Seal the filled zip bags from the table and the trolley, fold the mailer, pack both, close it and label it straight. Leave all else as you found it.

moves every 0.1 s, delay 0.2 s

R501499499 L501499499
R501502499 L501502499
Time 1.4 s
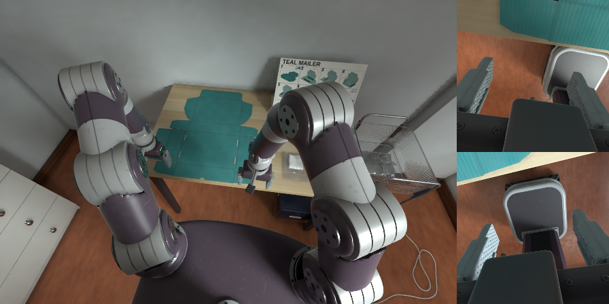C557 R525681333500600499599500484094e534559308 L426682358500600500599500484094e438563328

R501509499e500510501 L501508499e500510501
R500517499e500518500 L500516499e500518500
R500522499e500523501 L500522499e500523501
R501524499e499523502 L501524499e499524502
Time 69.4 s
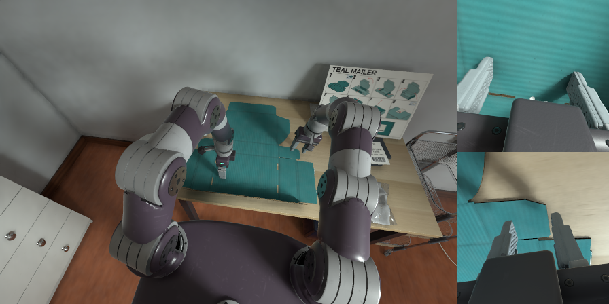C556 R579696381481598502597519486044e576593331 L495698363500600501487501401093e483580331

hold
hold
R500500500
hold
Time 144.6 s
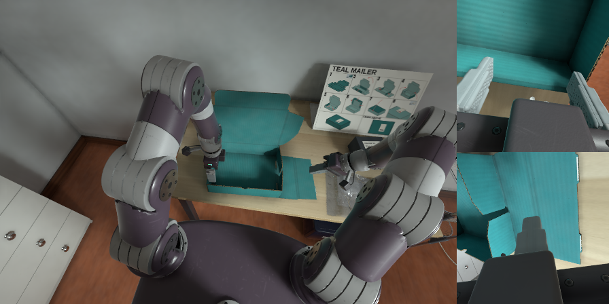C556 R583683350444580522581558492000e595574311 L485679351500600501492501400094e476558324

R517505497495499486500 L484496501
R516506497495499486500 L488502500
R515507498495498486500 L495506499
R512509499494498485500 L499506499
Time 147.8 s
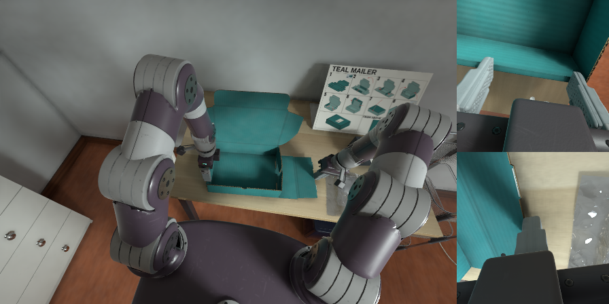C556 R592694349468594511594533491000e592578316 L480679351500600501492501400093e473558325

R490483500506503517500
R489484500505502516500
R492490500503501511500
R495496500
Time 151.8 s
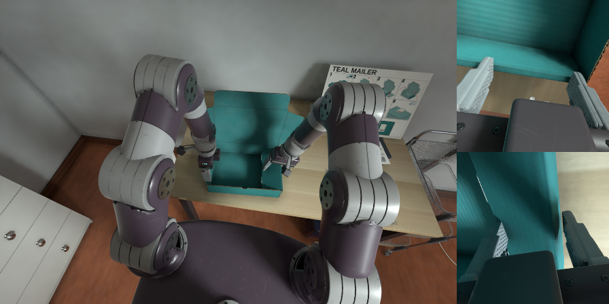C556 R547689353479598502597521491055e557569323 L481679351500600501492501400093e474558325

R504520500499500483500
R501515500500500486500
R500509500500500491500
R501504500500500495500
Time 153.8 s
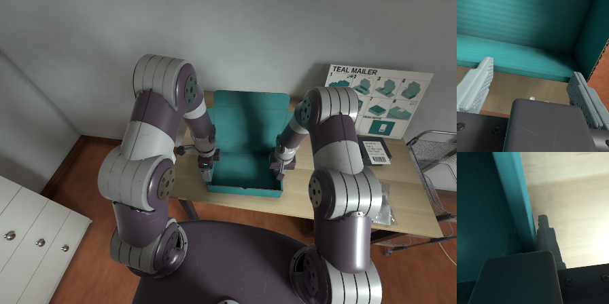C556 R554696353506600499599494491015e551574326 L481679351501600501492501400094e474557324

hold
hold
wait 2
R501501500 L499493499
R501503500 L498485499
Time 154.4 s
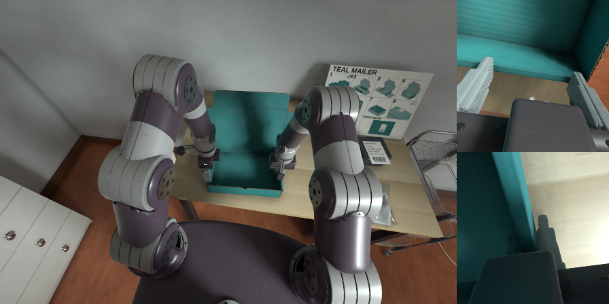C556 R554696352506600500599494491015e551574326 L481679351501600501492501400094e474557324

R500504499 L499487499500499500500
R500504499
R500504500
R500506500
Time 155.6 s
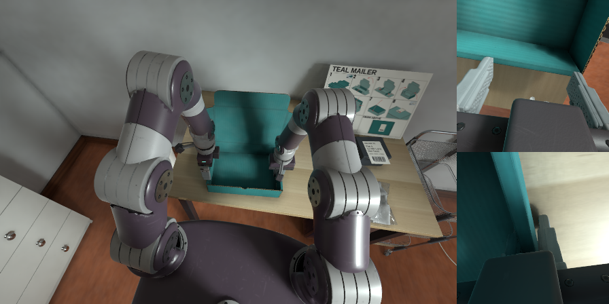C556 R554698353507600500599493491016e550575327 L480675351501600500493500400094e473555322

R499495499
R500496499
hold
hold
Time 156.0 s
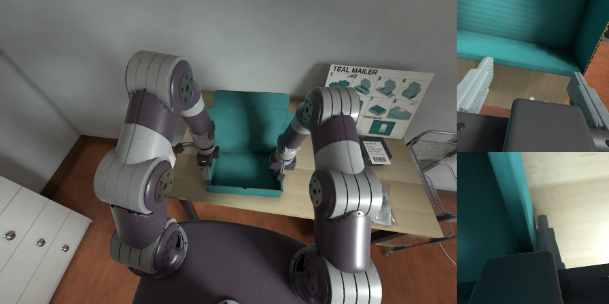C557 R553697352504600500600496491014e551574326 L480675350501600500493500400094e473554321

hold
hold
L501499499
L502499499
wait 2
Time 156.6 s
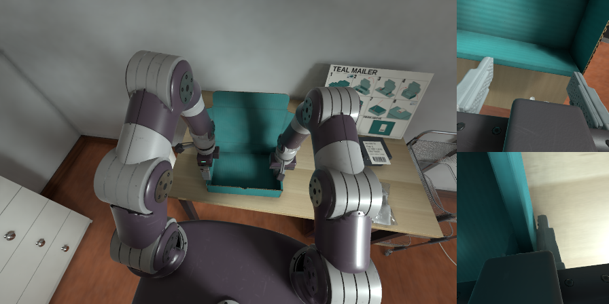C557 R553697352504600500600496491014e551574326 L481675350501600500493500400094e473554321

hold
R500498499499499502518
R500496499500499504500
R500494499
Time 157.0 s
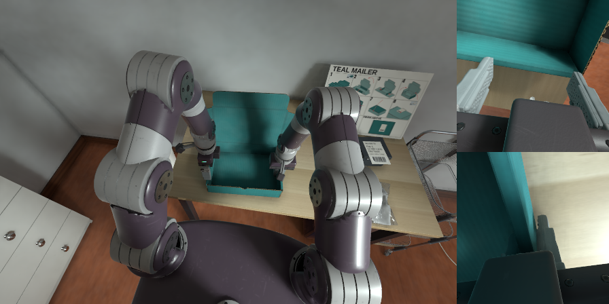C557 R553697352502600499600498492032e552574326 L481675350501600500493500400094e473554321

R500492498
R499480495500500500500
R497467491
R496459481
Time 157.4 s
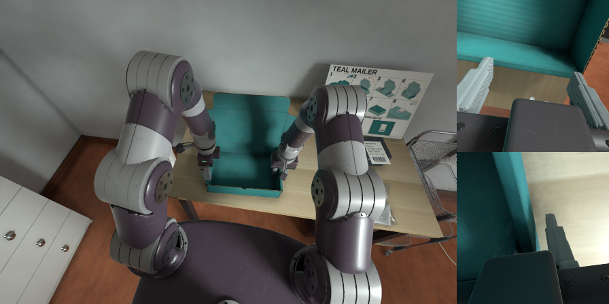C557 R553692351500600500600500492032e553570323 L481675350501600500493500400094e473554321

R497458475499497500500
R498472482499478500500
R499490493499459500500
R500499499499450499500 L500500501
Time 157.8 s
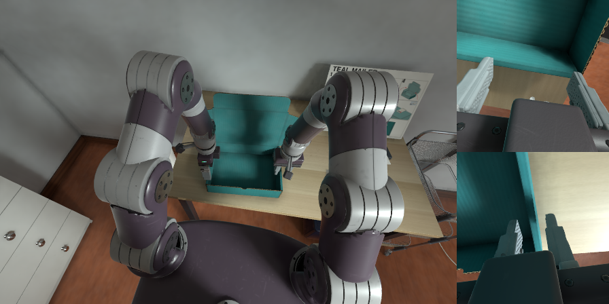C556 R552676344500600500600500506032e552556314 L481675351501600500493500400094e473555322

R500500500500448499500
R500499499500448500500
R500499499500448500500
R500500499500448499500
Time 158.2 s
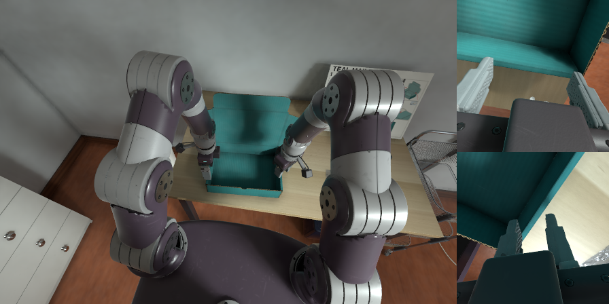C557 R552676344500600500568500574032e552556313 L481675351501600500493500400094e473555322

R500500499500452499500
R500499499500469500500
hold
hold
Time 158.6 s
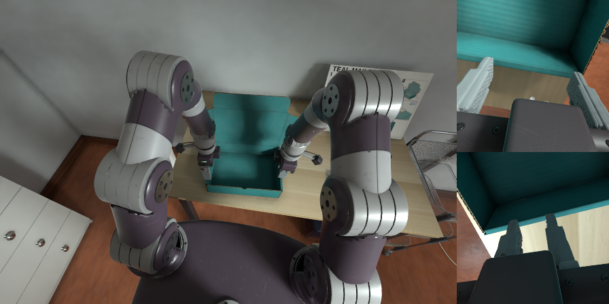C557 R552676344500600500509500600032e552556313 L481675351501600500493500400094e473555322

hold
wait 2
R501500498
hold
hold
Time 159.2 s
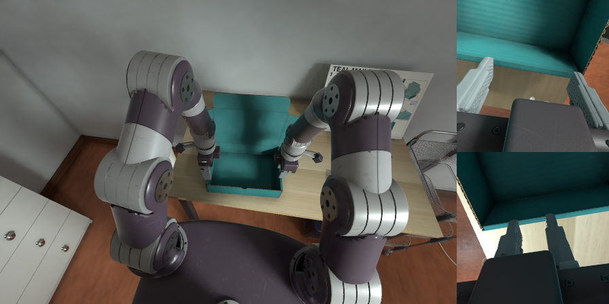C557 R552677344500600500508500600032e552556313 L481675351501600500493500400094e473555322

hold
R500500498500500500540
R499502498500500500540
R499505498500500500540
R500507499500500500530
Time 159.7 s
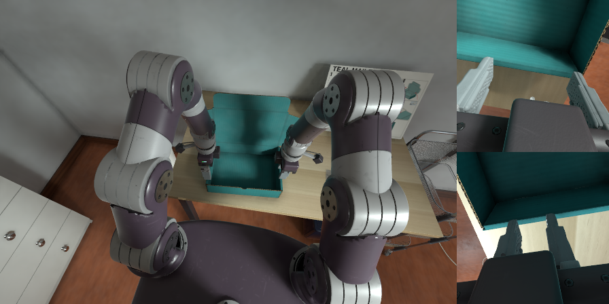C556 R552677343500600499508501600064e552556313 L481675351501600500493500400094e473555322

R500506500
R500505500
R500504499
R500506499
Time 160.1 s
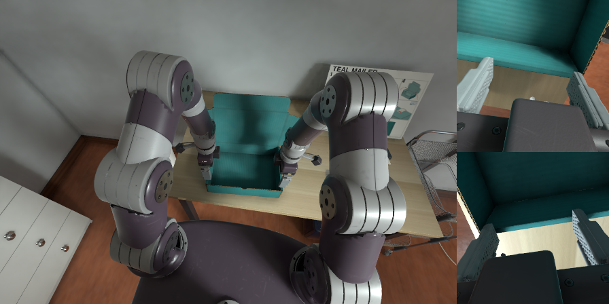C557 R552680343500600499508501600094e552558315 L481675351501600500493500400094e473555322

R500508499
R500510499
hold
hold
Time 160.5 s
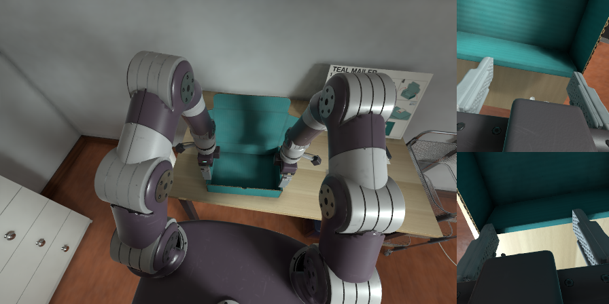C556 R552680344500600499508501600094e552559316 L481675351501600500493500400094e474555323

hold
hold
R501491498 L500493500
R503475498501502500500 L499488500
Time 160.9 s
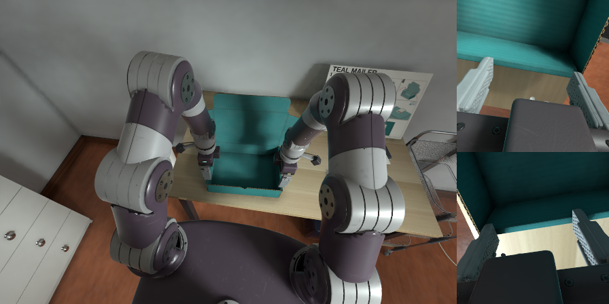C556 R552680344500600499508501600094e552559316 L481675351501600500493500400094e474555323

R513473497501507500500 L494488500501495496500
R524483493500512500500 L489490500501490492500
R530491492500514499500 L486492502502488490500
R531493493500515499500 L486493502502487490500
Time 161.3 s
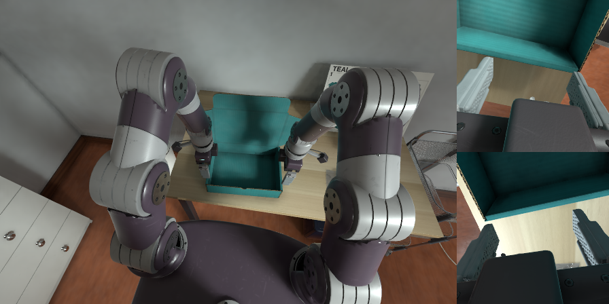C556 R557672343499600500518500598094e555552309 L478670351506600501500501400094e469551319

R531493494500515500500 L486493502502487490500
R531493493500515500500 L486492501501487490500
R531492493500515499500 L486492501501487490500
R531493493499515499500 L486492502502488490500
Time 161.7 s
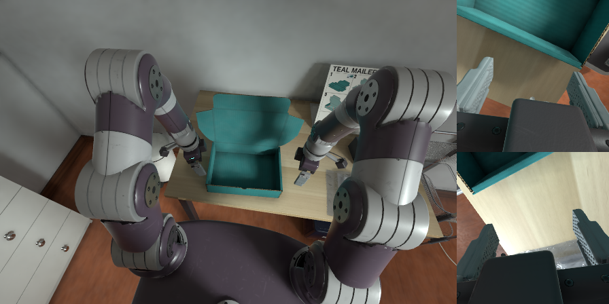C557 R570669340499600500539500592094e563550306 L472668352521598507520503402094e460550316

R535497491499517499500 L486492503502488490500
R539500489500518499500 L487493502502488491500
R541502487500518500500 L492495501501492494500
R541502486500518500500
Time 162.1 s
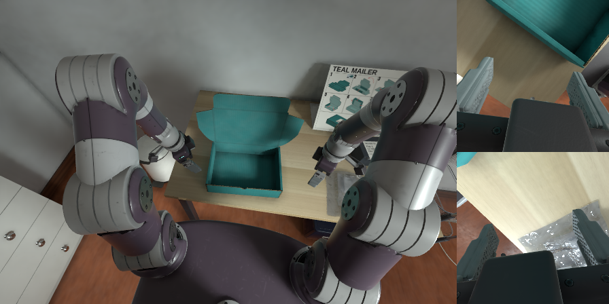C556 R585667337500600500561501579094e572550303 L466664353533593515538501408094e452550312

R541503487500518499500
R541503487500519499500
R541502487500519499500
R541502487500518499500
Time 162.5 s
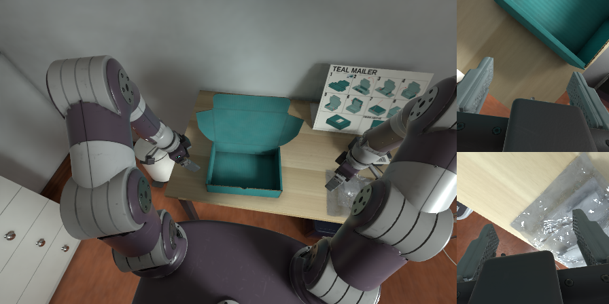C556 R603669331499600500580501560094e582552300 L465664353535592516540500408094e451550311

R541502487500518499500
R541502487499518499500
R541502487499518499500
R541502487500519499500
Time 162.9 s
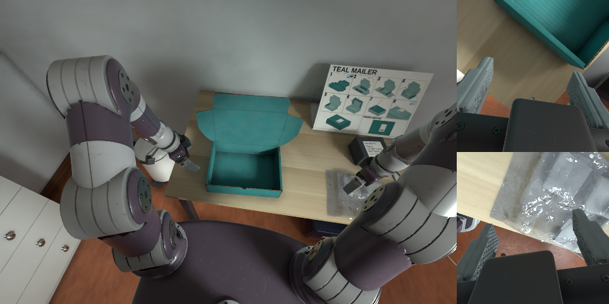C556 R620670326499600500593501536094e592556297 L465664353535592516540500408094e451550312

R540502487500519499500
R540502487500518499500
R540502487500518499500
R540502487500518499500
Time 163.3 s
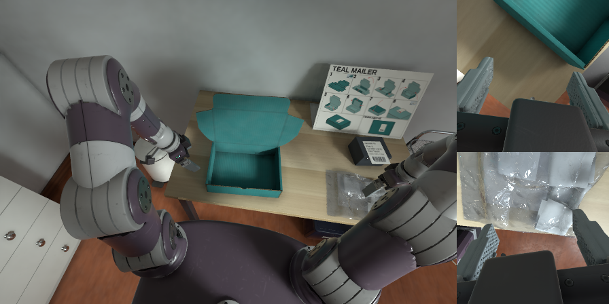C556 R638671321499600500600501509094e602561293 L465664353535592516540500408094e451550312

R541501487500518499500
R538501488500517499500
R524501492500511499500
L499500500
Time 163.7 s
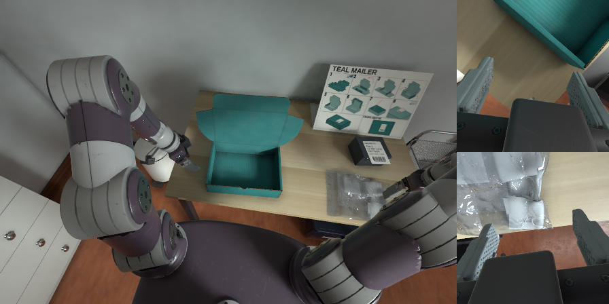C556 R655673316498600500598502482094e610568290 L465664353535592516540500408094e451550312

hold
hold
hold
hold
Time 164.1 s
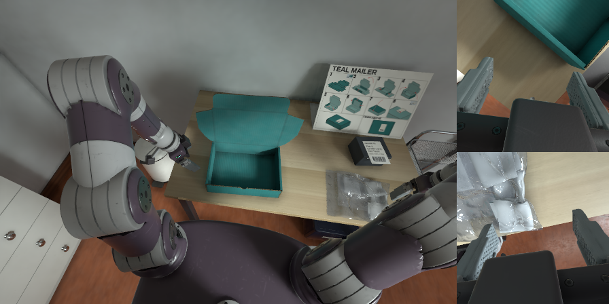C556 R657673316499600500598501479094e611569289 L465664354535592516540500408094e451550312

L499499498
hold
hold
L498500499
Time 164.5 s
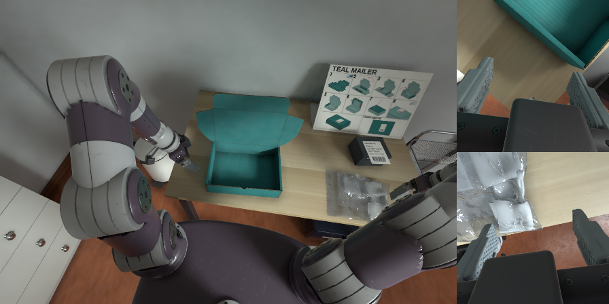C556 R657673316499600500598501479094e611569290 L465664353535592516540500408094e451550312

hold
hold
R495516506500500499462
R492533512
R490540515
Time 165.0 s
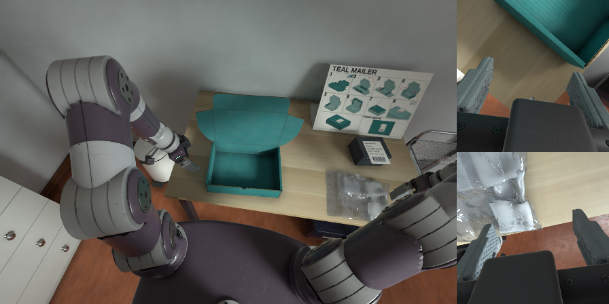C556 R657674316500600500598500479090e612571291 L465664353535592516540500408094e451550312

R491539514500501499500
R493534508
R497527502
R499518500
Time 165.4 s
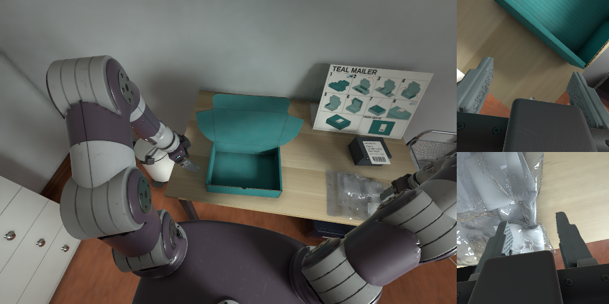C556 R653691322500600499598500478056e614582297 L465664353535592516540500408094e451550311

R500510500
R499508499
R499509499
R499509499
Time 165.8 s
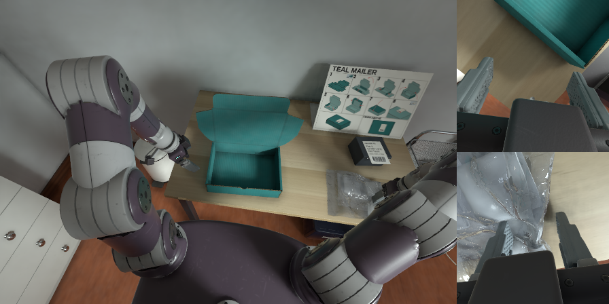C556 R653697322500600500598500478056e615586298 L465664353535592516540500408094e451550312

hold
hold
hold
hold
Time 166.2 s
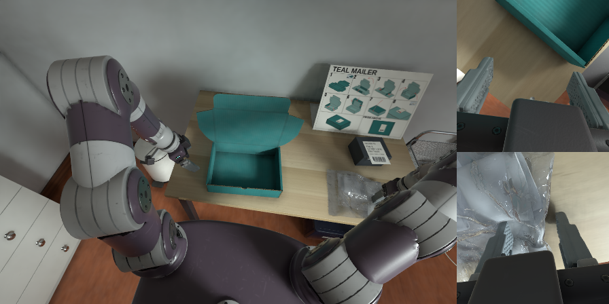C556 R653698323500600500598500478056e616587298 L465664353535592516540500408094e452550312

R499508498500500499493
R499506498
R499505498499500499493
R500505498499499498493
hold
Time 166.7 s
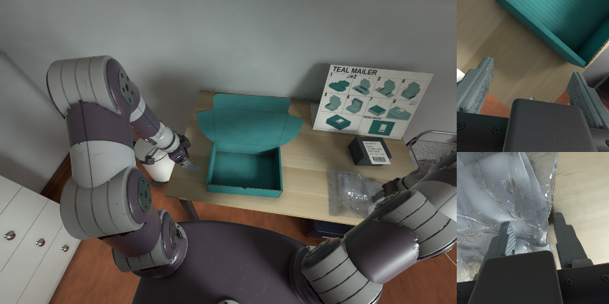C556 R653698323499600500598501478048e616587298 L465664353535592516540500408094e452550312

R500505498500500499493 L501499499
hold
R501505498499500499493
hold
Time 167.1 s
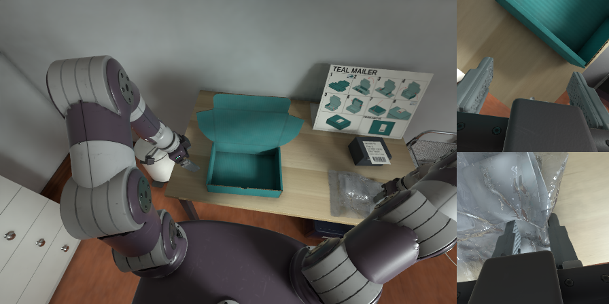C556 R653698322499600500598501478037e616587298 L465664353535592516540500408094e452550312

R501504498500500499493
hold
R500504498500500499493
hold
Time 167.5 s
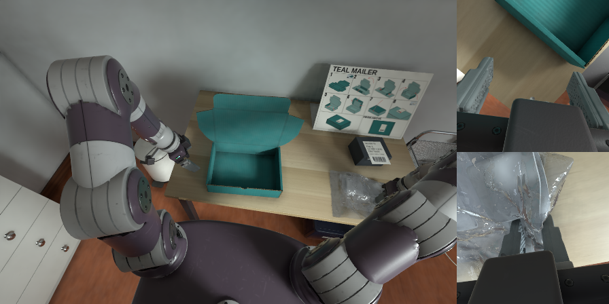C556 R653698322500600500598500478025e616587297 L465664353535592516540500408094e452550312

R500504499499500499493
hold
R500504498500500500494
hold
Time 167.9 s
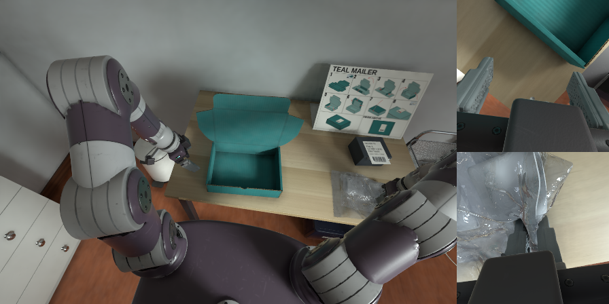C556 R653698322500600500598500478015e616587298 L465664353535592516540500408094e452550312

R500504499500500499496
hold
R500504498500500500496
R500504498500500500504
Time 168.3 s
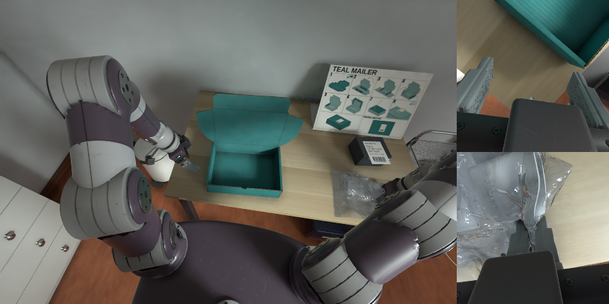C556 R653698322501600500598499478011e616586298 L465664353535592516540500408094e452550312

hold
R500504499
R500503499
R498494499
R497484499
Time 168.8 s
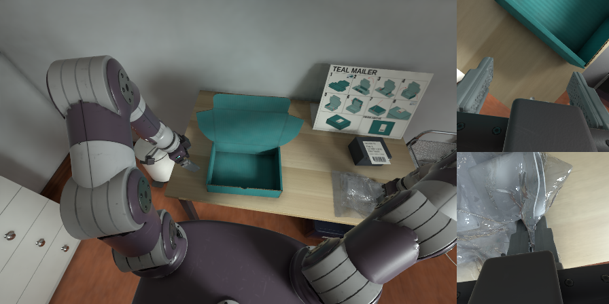C556 R653698322500600500598500478011e616586298 L465664353535592516540500408094e452550312

R496478499
R495472499500500500504
R492462499
R490451499500501499500
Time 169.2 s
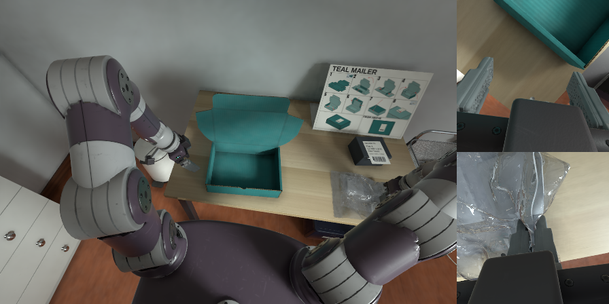C556 R651691322501600500598499478010e612579296 L465664353535593516540500408094e451550311

R489445498501502498500
R489446498501502498500
R487454499502504499500
R485462501503506498500
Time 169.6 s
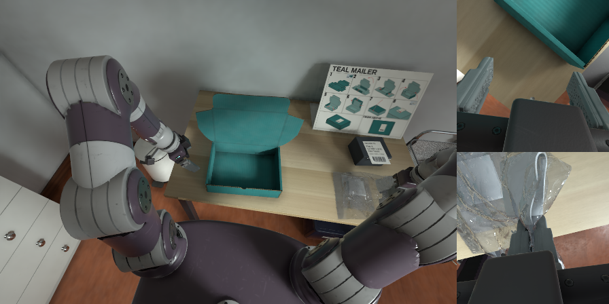C556 R648670322504600502597497476010e603562292 L465664353535592516540500408094e451550311

R484465502503508498500
R483466502503508498500
R483466502503508497500
R482466503504508497500
